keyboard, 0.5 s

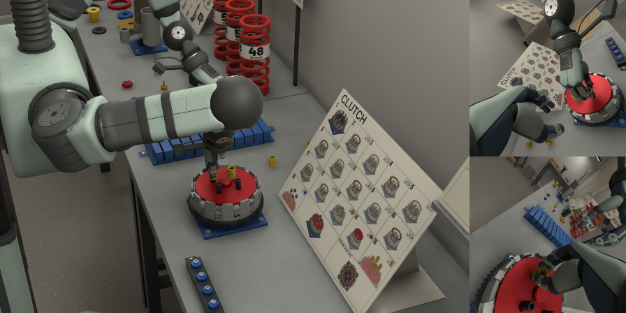R -58 939 1306, 0 100 -1, -8 1 100, 11, tips 13 27 104, 20 51 106, 5 51 105, -9 36 47. L -53 861 1408, 4 98 -18, -85 12 51, 30, tips 12 -18 104, 20 -61 106, 6 -61 105, -8 -34 55. Base. Camera 1054, -1 57 82, 100 1 0

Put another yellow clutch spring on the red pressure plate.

R> f3 z4 thumb -1 -13 3 index 1 8 2 middle 0 7 2 L> x1
